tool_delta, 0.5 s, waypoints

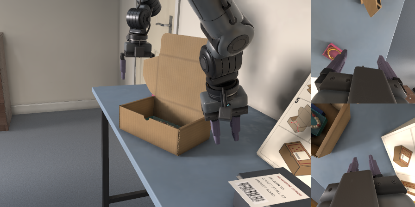R 184 298 637, 23 94 25, 97 -24 1, 34. L -58 269 1073, 0 100 0, -97 0 -22, 94. Base. Camera 382, 2 33 94, 100 -5 0

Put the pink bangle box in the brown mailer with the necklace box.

R500500500 L469442502500500435500 B500500500
